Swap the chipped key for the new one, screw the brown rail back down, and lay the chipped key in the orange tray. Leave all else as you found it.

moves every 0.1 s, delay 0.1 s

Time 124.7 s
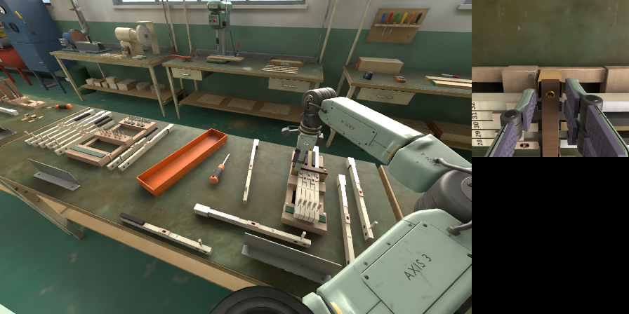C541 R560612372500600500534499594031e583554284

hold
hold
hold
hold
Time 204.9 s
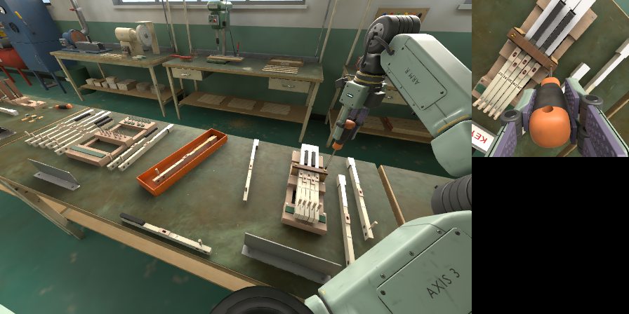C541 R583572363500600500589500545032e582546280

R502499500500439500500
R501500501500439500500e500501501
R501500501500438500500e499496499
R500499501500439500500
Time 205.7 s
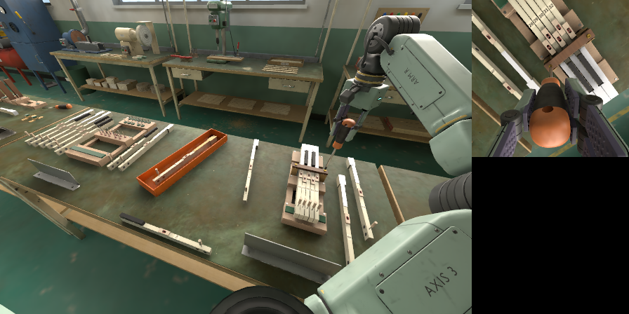C541 R583572364500600500440500580032e582546280

R500505500500486500500
hold
R500502500
hold
hold
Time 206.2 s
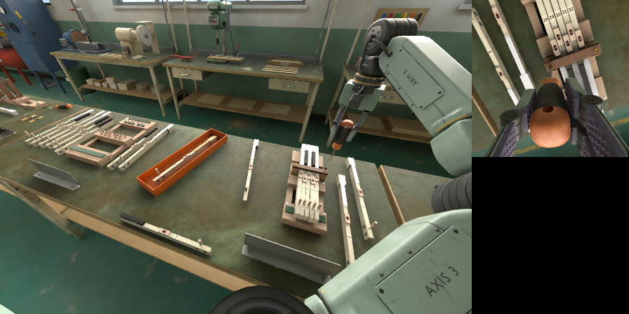C541 R583573364501600500424500564032e582545280

R501502500500525501500
R500502499500549500500
R500502499500561500500
R499502499500563500500
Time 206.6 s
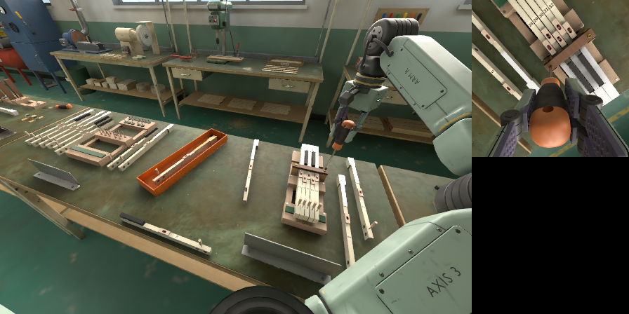C541 R583573364500600500458500591032e582544280

R501502499500564501500
R499502499500562500500
R499502499500563500500
R499502499500563500500
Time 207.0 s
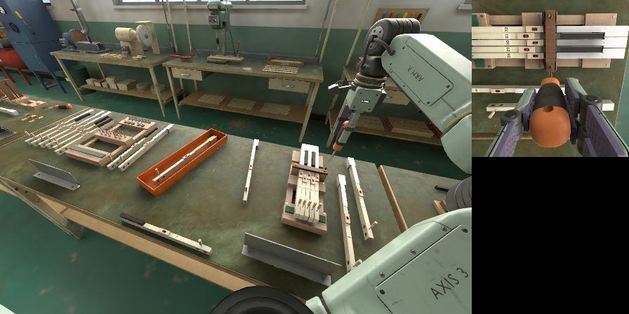C541 R583573363500600500544500590032e581541278

R500502499500563501500e494486495
R498502501499564500500e494489497
R498502500499563500500e499498500
R498502500500564500500
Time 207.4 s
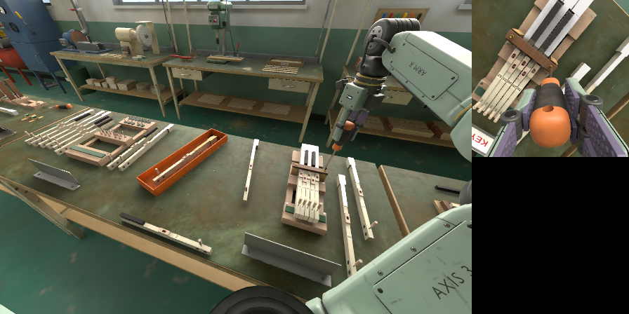C541 R583573363500600500598500522032e579536276

R500502500500563501500e501503500
R499502501500563501500
R500502502499562501500e501504503
R498502501500563500500e501502502
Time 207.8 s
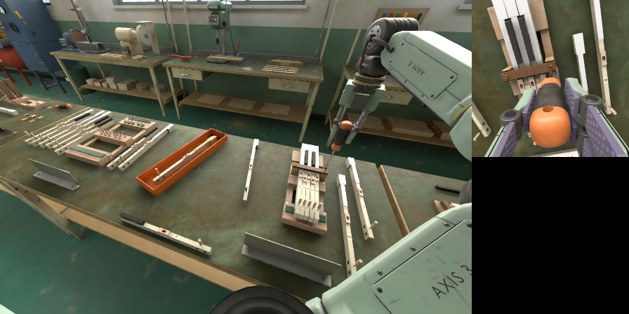C541 R582573363500600500578500437032e578535276

R499502502500562500500
R499502502500562500500e500501501
R501502502500563501500
R502502502500561501500e502504501
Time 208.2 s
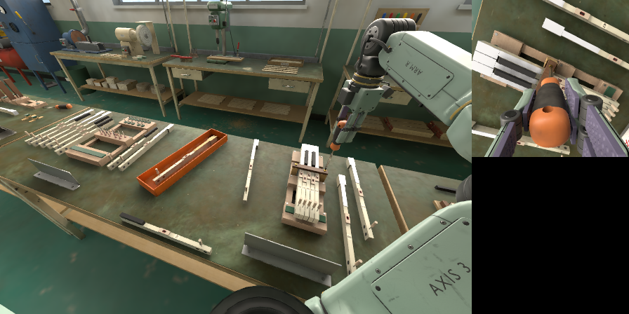C541 R582573364500600500498500400032e578535277

R501502501500562500500e501503501
R501501500500558500500
R501498500500537500500
R500496500500510500500
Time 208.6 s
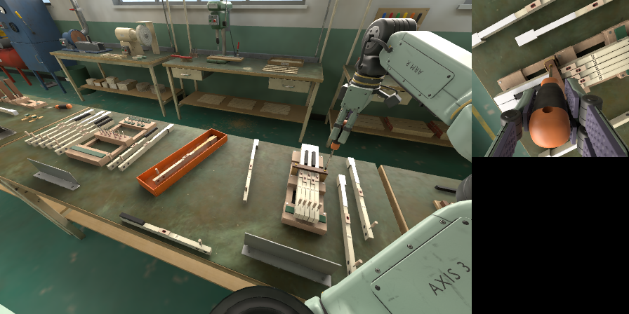C541 R582573364500600501425500434032e578535277

R500495500500478500500
R499497499500453500500
R499499499500441500500
R499500500500440500500
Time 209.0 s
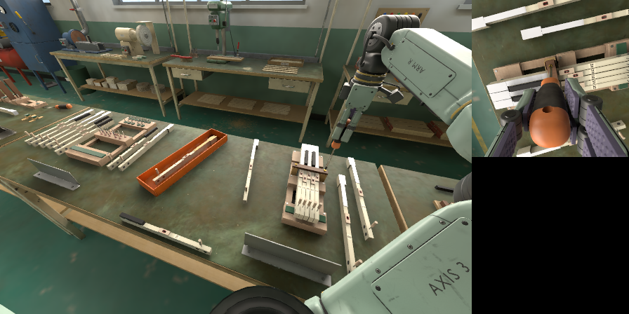C541 R582572364500600500456500410032e578536277

R500500499500440500500
R500500499500440500500
R500500499500439500500e502505500
R500500499500438500500
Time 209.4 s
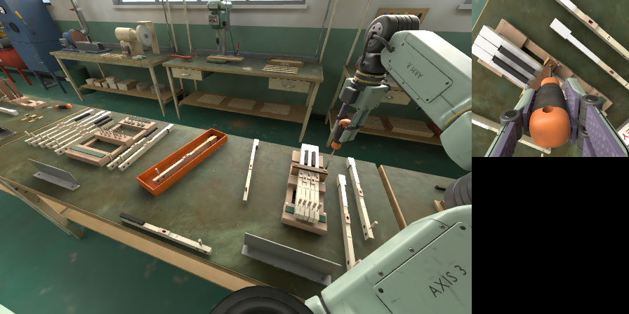C541 R582572364500600500541500409032e580540278

R500499499500439500500
R500500499500439500500
R501500498501439500500
R501500498501439500500
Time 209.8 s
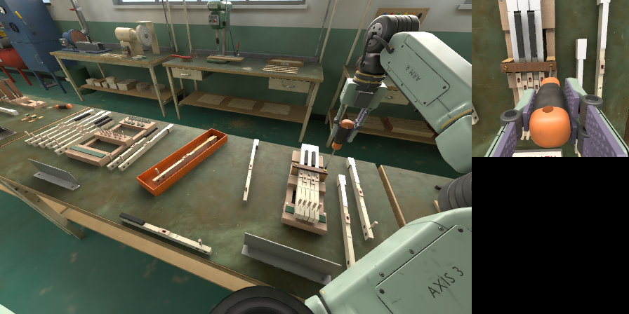C541 R582572363500600500596500473032e581543279

R502500499500440500500
R501500500500439500500e500502503
R501500501500440500500e499497501
R502499501500440500500
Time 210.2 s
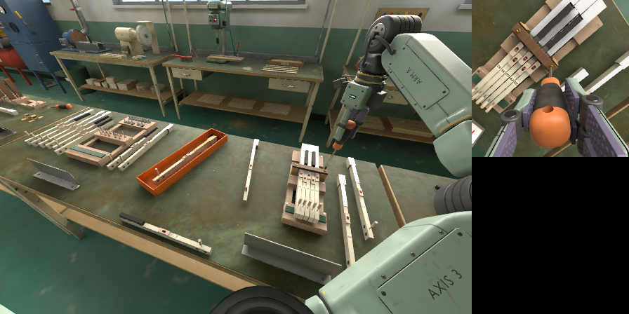C541 R583572363500600500582500558032e582545279

R501499501500440500500
R501500501500438500500e498497500
R501500502500439500500
R501499502500440500500
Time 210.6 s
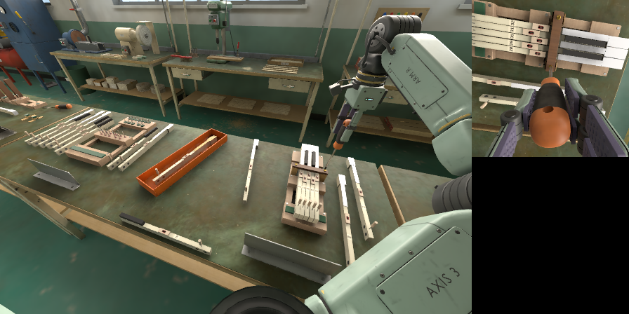C541 R583572363500600500508500600032e582545280

R500500500501439500500
R499501501500442500500e499497498
R499503501500464500500
R500505501500486500500
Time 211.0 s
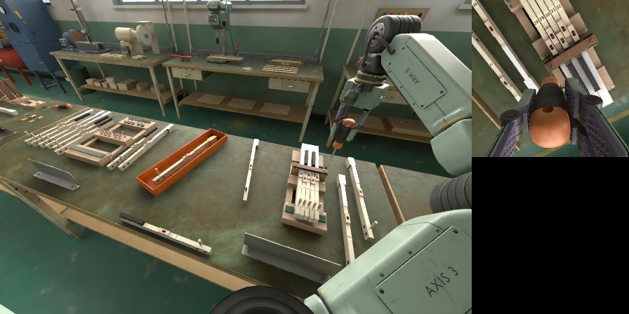C541 R583572364500600500433500574032e582546280

R501505500
R500502500
hold
R499502500500500500500
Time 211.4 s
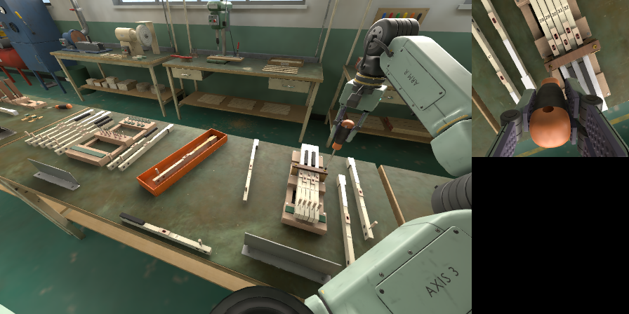C541 R583573364500600500429500570032e582546280

hold
hold
R501502500500525501500
R501502499500550501500e498491495
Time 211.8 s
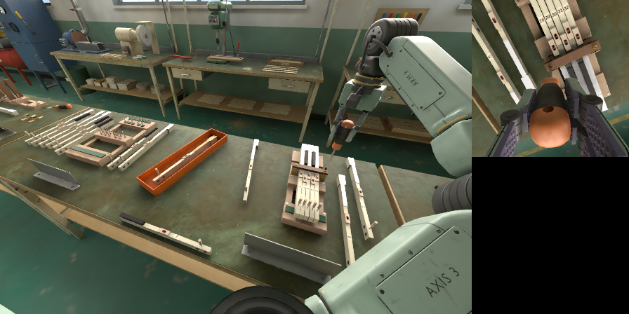C541 R583573364500600500430500572032e582545280

R500502499500562500500
R500502499500562500500
R499502499500563500500
R499502499500563500500
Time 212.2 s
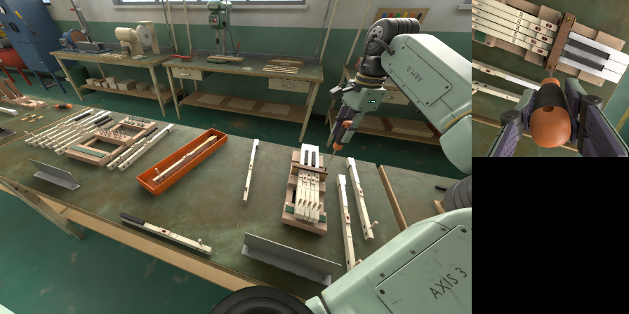C541 R583573363500600500509500600032e581541278

R499502500499564500500
R500502500499562501500
R500502499500563501500
R498502499500563500500e499495498
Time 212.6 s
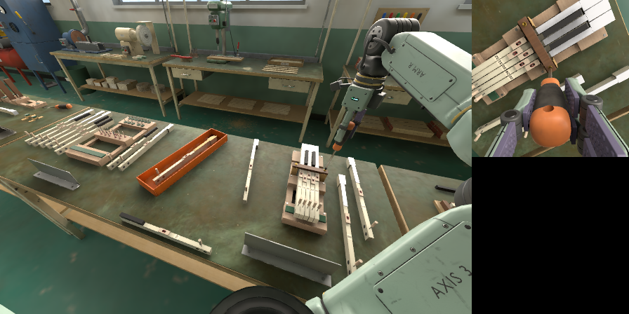C541 R583573363500600500583500555032e579537277

R498502500499564500500
R499502501499562501500e500501502
R499502500500563501500e502503502
R499502500500563501500
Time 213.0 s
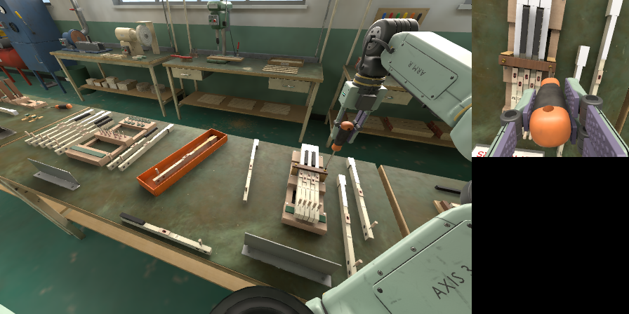C541 R583573363500600500595500468032e579535276

R499502501500562501500e501502502
R499502501500563501500
R500502503499562501500e500503503
R499502502500562500500e500502502
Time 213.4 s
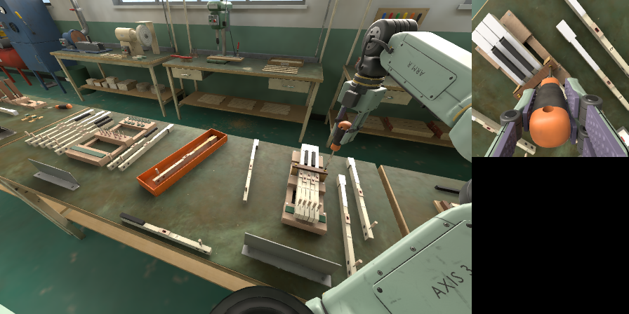C541 R582573363500600500535500406032e578536276

R500502502500561500500e500502502
R501502501500561500500e501502501
R501502501500563500500
R501501501500559500500
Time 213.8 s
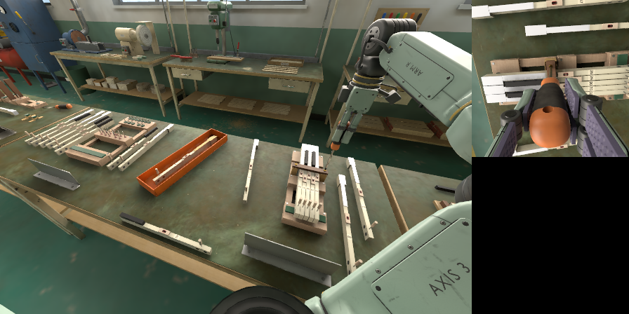C541 R582573364500600500449500414032e578536277

R501498500500538500500
R500495500500511500500
R500495499500478500500
R499497499500454500500
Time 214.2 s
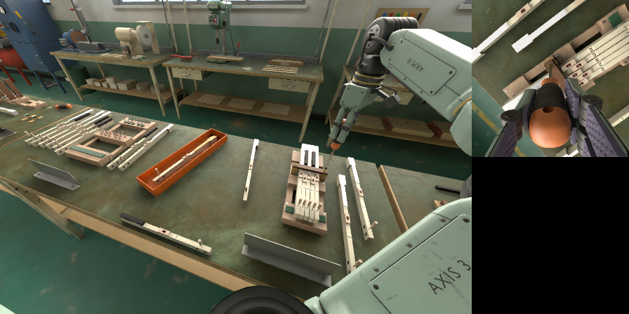C541 R582572364500600500420500440032e577533276

R500500499500442500500
R499500500500439500500
R500500499500439500500
R500500499500440500500
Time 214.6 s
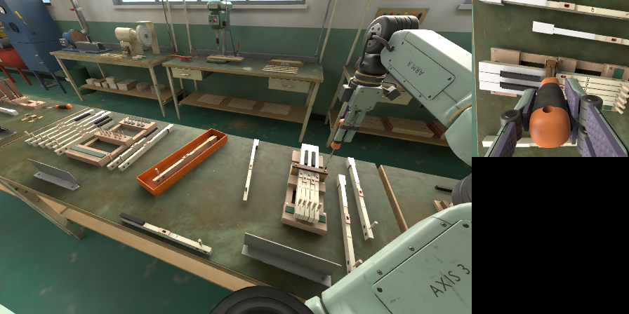C541 R582572364500600500490500401032e579537277

R500500499500438500500
R500500499500438500500
R500500500500440500500
R500499499500439500500
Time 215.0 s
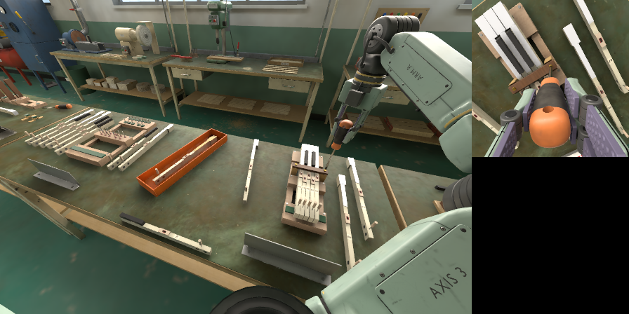C541 R582572363500600500570500429032e581541278

R501500500500439500500
R501500499500438500500
R501500500500439500500
R501499500500439500500
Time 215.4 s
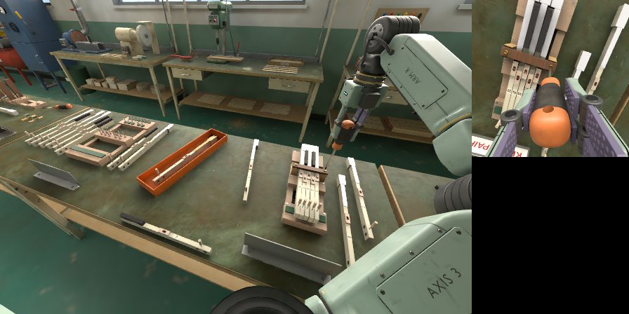C541 R582572363500600500600500509032e582545280

R501500500500439500500e499496498
R500500500500439500500
R501499499501440500500
R501500501500440500500e500503501
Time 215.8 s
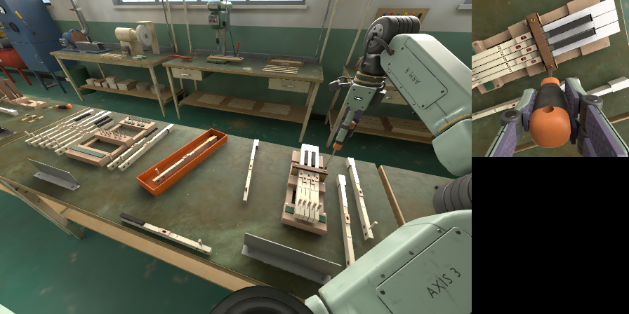C541 R583572363500600500557500582032e582545280

R501500501500439500500e498496500
R500499501500439500500
R501499501500440500500
R500501501500443500500
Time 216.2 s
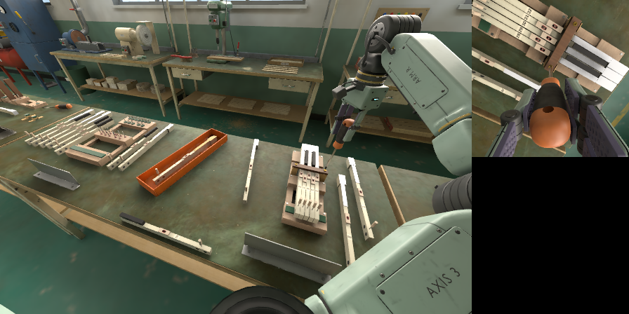C541 R583572363500600500472500596032e582545280

R499504501500464500500e501501500
R500506501500485500500e500497497
R501504500
R500502500
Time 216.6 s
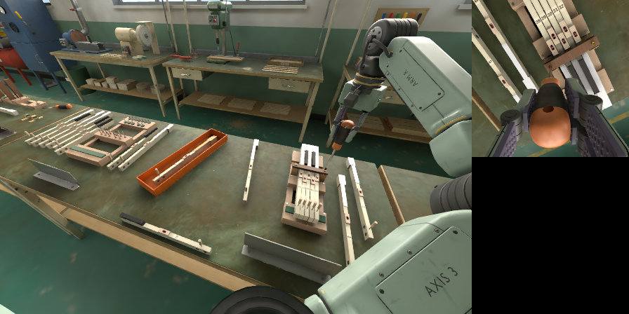C541 R583573364500600500435500576032e582546280

hold
hold
R500501500500525500500
R500501499500550500500
R500501499500562500500
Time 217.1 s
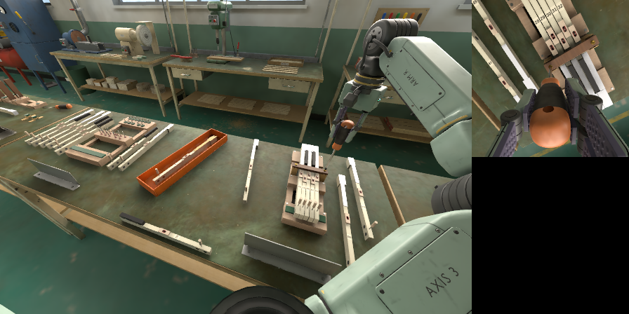C541 R583573364500600500444500583032e582545280

R499502499500562500500
R499502499500562500500
R499502499500562500500
R500502499500561501500
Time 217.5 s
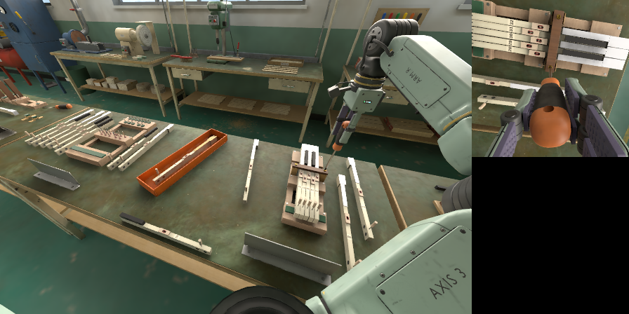C541 R583573363500600500530500596032e581542278

R500502499500562501500
R499502500499562500500
R498502500499562500500
R498501501499562500500e497495499
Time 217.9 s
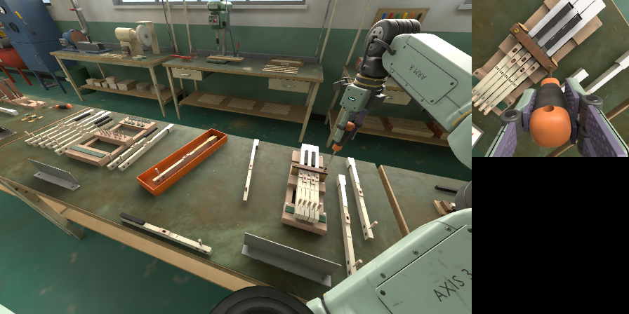C541 R583573363500600501593500537032e580538276

R499501500500563501500
R499501501500562501500e500500501
R498502501500562500500e501503502
R498501501500562500500
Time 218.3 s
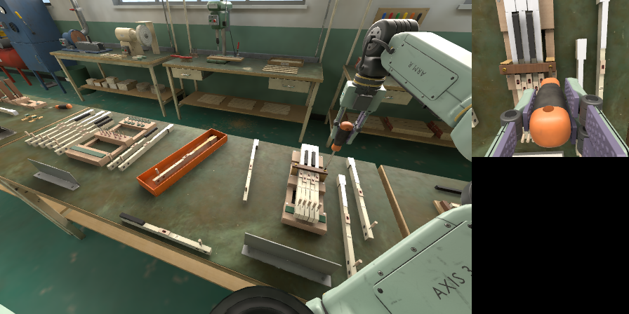C541 R582574363500600500587500451032e579536276

R500501501500563501500e500501501
R501501502500563501500
R501501502500562501500e501503503
R500502501500562500500e502503501
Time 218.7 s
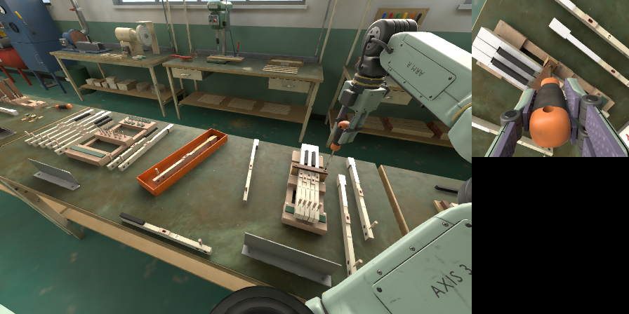C541 R582573364500600500517500401032e578535276

R500502501500563500500
R501501501500562500500e500501501
R501501500500559500500
R500498500500537500500
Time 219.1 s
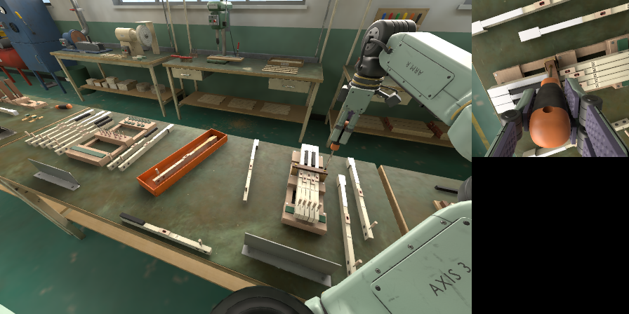C541 R582574364500600500433500426032e578536277

R500495500500511500500
R499495500500478500500
R499497499500453500500
R500499499500442500500
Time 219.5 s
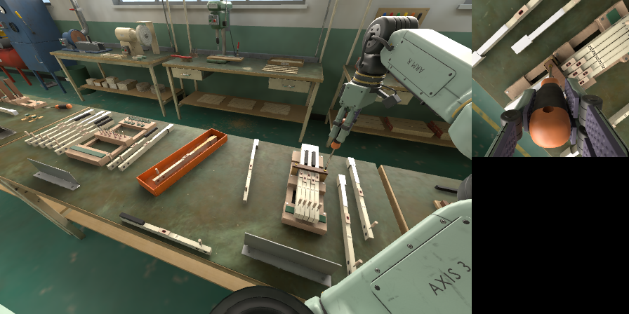C541 R582572364500600500420500440032e578535277

R500500500500440500500
R500500499500439500500
R500500499500438500500
R500500499500439500500
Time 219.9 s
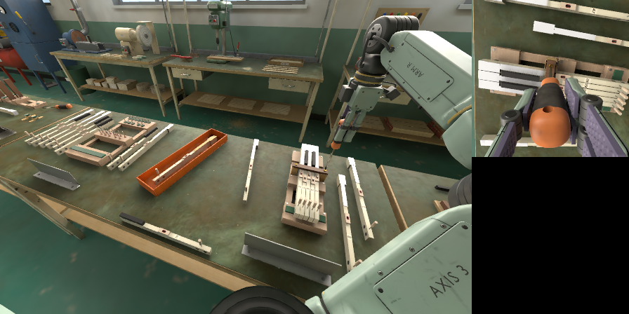C541 R582572364500600500493500400032e580539278

R500500500500439500500
R500500500500439500500
R501500500500438500500
R501499499500439500500
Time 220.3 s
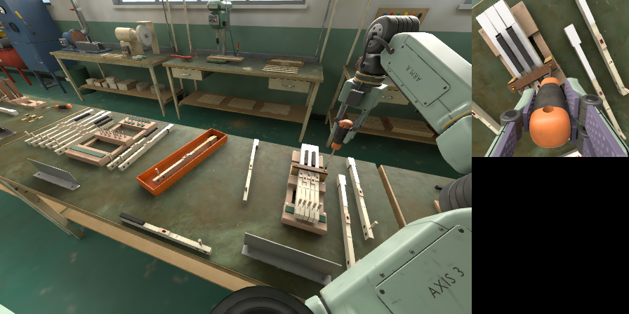C541 R582572363500600500572500431032e581543279

R501500499500440500500
R501500498501439500500
R501500500500438500500e499497497
R501500500500440500500
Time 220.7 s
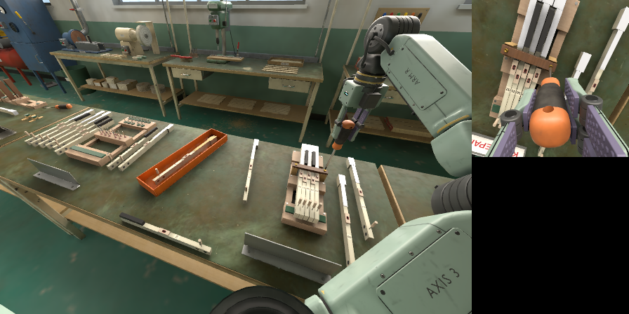C541 R583572363500600500599500512032e582546280

R501499501500438500500
R500500501500438500500e500501500
R501500501500439500500e498494499
R500499501500440500500
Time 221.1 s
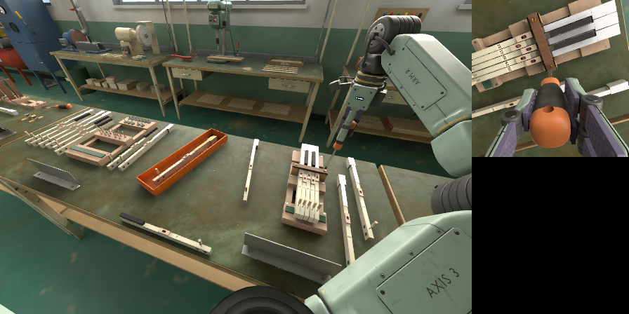C541 R583572363500600500554500584032e582546280

R500499501500439500500
R500500502500439500500e499500500
R500501501500442500500
R500503500500463500500
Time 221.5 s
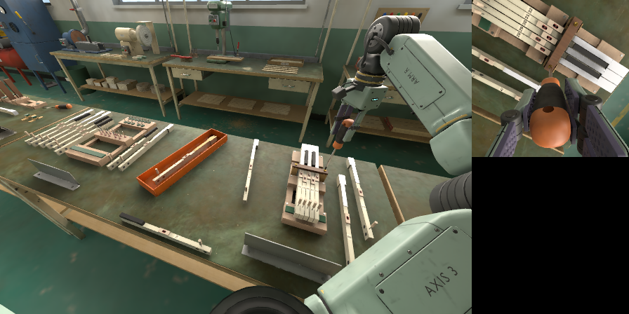C541 R583572364500600500470500596032e581545280

R500506500500485500500e502502497
hold
hold
hold
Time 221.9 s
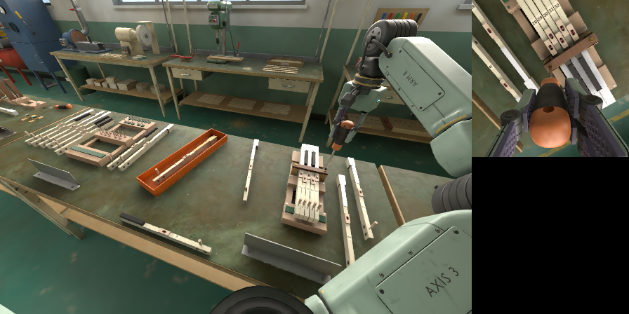C541 R583574364500600500441500581032e582546280

R500501500500525500500
R500501499500550500500
R500501499500561500500
R499501499500561500500
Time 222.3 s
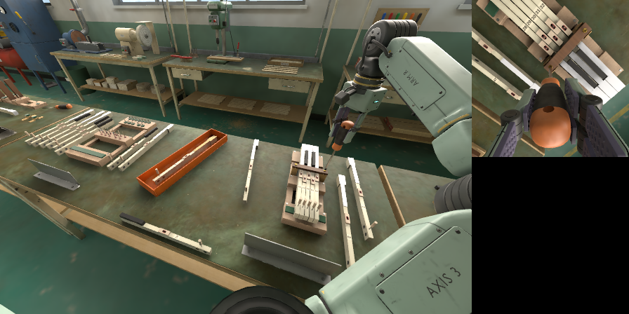C541 R583574364500600500472500596032e582544279

R499501499500561500500
R499501499500561500500
R500501499500563501500
R500501499500563501500
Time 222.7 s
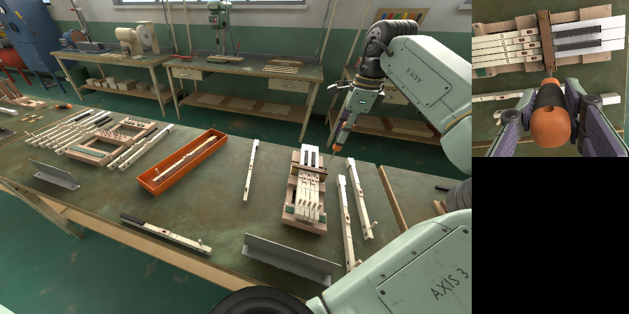C541 R583574363500600500556499583032e581541277

R498501499500562500500
R498501501499562500500
R498501502499561500500e497497501
R499501501500562501500
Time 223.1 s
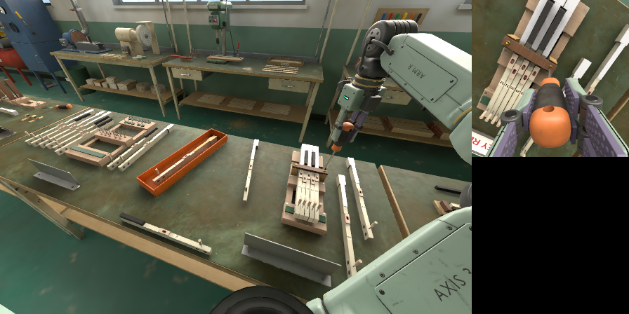C541 R582574363501600500600499508032e579536276

R500501501500561501500e501503500
R500501501500563501500
R499501501500563500500e502505502
R500501501500562500500
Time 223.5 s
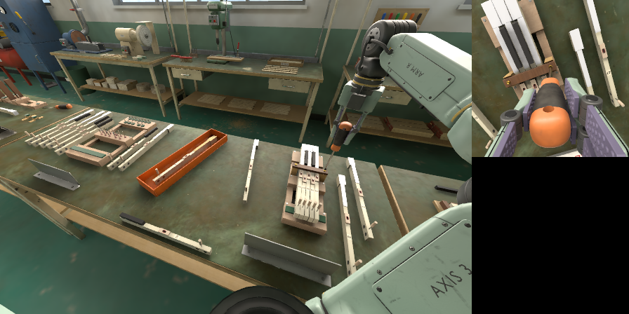C541 R582574363500600500568500427032e578536276

R500501502500563500500e499500500
R500501502500561500500e500502501
R501501501500562500500
R501501501500562500500e501502499
